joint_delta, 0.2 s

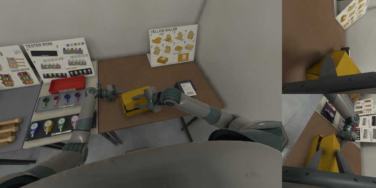R joints 13 38 -46 133 34 -64 -46, 450 -52 138, 40 60 -69, 81 12 57, 49. L joints 16 6 -14 79 72 -73 13, 590 -19 46, 14 -90 -42, 6 -42 91, 0. Torso joints 903. Base. Head -12 58. Camera 120 -16 763, 52 -11 -85, -21 -98 0

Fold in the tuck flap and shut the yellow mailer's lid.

R471504495494463536486499 B500500500
